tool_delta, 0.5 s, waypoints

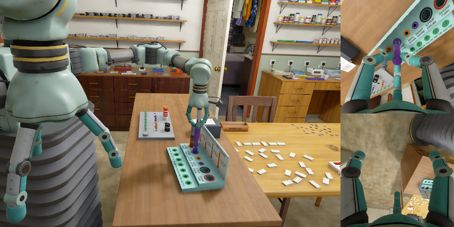R -154 212 288, 0 100 0, 17 0 99, 142, tips 0 -82 147, 71 41 147, -71 41 147. L 138 420 921, 3 100 -2, -4 -2 -100, 15, tips 0 16 145, 14 -8 144, -13 -8 144. Base. Camera 592, 2 37 93, 100 -4 0

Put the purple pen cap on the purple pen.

R500500500 L499500506500500500485t500480488i474517480m524514483 B500500500
